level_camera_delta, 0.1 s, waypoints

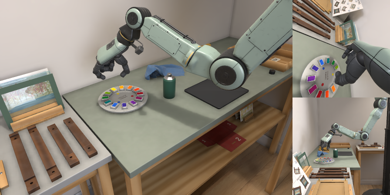R -152 393 800, 0 96 29, -99 3 -10, 37, tips 19 17 138, 20 96 140, 8 52 89, -13 48 79. Base. Camera 530, -2 53 85, 100 5 0

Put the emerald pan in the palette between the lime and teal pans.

R526492484500501499499t500500500i500499500m500500500r500500500 B500500500
